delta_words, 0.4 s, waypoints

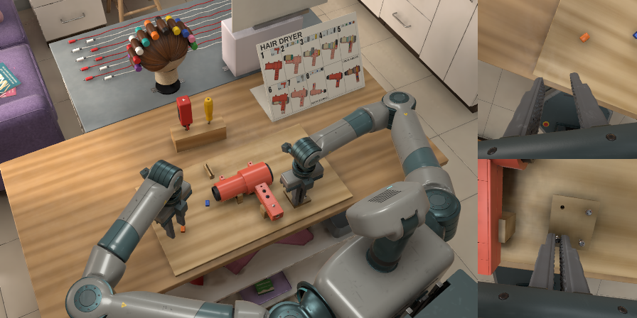R 197 1460 910, 0 100 0, 89 0 45, 8. L -178 1322 729, 0 100 0, 54 0 84, 38. Base. Camera 1502, 0 80 59, 100 0 0

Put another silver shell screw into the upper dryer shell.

R left 34 up 49 away 8 tipaway 0 close 8 L right 0
